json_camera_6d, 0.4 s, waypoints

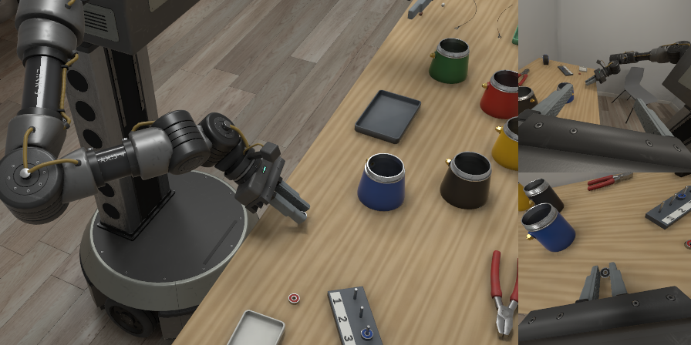R 74 70 1139, 75 60 27, -28 66 -70, 18. L 250 -338 1246, -60 66 -44, -79 -44 42, 110. Camera 860, -2 -73 -68
{"right": {"position": [0.074, 0.070, 1.139], "rotation": [0.602, -0.449, -0.660, -0.277, 0.659, -0.700], "gripper": 0.018}, "left": {"position": [0.250, -0.338, 1.246], "rotation": [-0.087, -0.608, -0.789, -0.793, -0.437, 0.424], "gripper": 0.110}}

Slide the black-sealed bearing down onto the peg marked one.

{"right": {"position": [0.095, 0.078, 1.063], "rotation": [0.577, -0.391, -0.718, -0.404, 0.627, -0.666], "gripper": 0.000}, "left": {"position": [0.250, -0.338, 1.246], "rotation": [-0.087, -0.609, -0.789, -0.793, -0.437, 0.425], "gripper": 0.110}}
